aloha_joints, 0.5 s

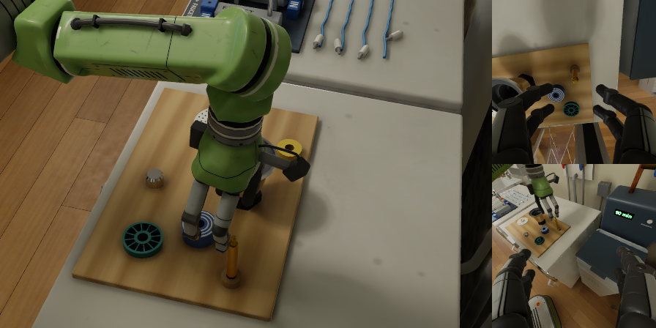R joints 4 9 43 84 95 -130 103, 590 -51 267, 36 70 -61, 85 -52 -10, 126, tips 18 -74 147, 18 74 147, -18 74 147, -18 -74 147. L joints 10 42 41 21 52 -137 141, 645 302 142, -7 -1 -100, 16 -99 0, 64, tips 18 41 146, 18 -40 146, -18 -40 146, -18 40 146. Torso joints 734. Base. Camera 944 -181 807, -34 61 -71, 85 53 5
[0.183, 0.729, 0.710, 0.370, 0.903, -2.393, 2.456, 0.51, 0.018, 0.041, 0.146, 0.018, -0.040, 0.146, -0.018, -0.040, 0.146, -0.018, 0.040, 0.146, 0.073, 0.155, 0.750, 1.472, 1.665, -2.267, 1.795, 1.00, 0.018, -0.074, 0.147, 0.018, 0.074, 0.147, -0.018, 0.074, 0.147, -0.018, -0.074, 0.147, 0.734, 0.000, 0.000, 0.000]

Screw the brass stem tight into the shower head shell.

[0.181, 0.714, 0.643, 0.406, 0.846, -2.310, 2.401, 0.27, 0.018, 0.025, 0.146, 0.018, -0.027, 0.146, -0.018, -0.027, 0.146, -0.018, 0.027, 0.146, 0.073, 0.155, 0.750, 1.472, 1.665, -2.267, 1.795, 1.00, 0.018, -0.074, 0.147, 0.018, 0.074, 0.147, -0.018, 0.074, 0.147, -0.018, -0.074, 0.147, 0.734, 0.000, 0.000, 0.000]
